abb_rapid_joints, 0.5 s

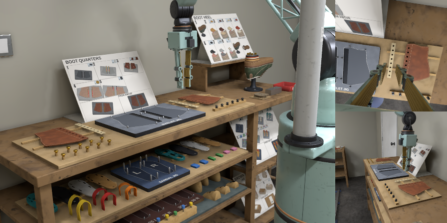R joints 19 45 91 0 46 -18, 828 -272 126, -2 0 -100, -1 -100 0, 36. Torso joints 161. Camera -433 1061 477, 69 -67 -26, -70 -71 -2
MoveAbsJ [18.7,44.7,90.9,-0.3,45.6,-18.1], vmax, fine, tool0;
g_MoveTo 36.0;
Set_torso [161.2];

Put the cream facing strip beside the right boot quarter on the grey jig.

MoveAbsJ [18.6,48.2,91.7,-0.3,40.2,-18.0], vmax, fine, tool0;
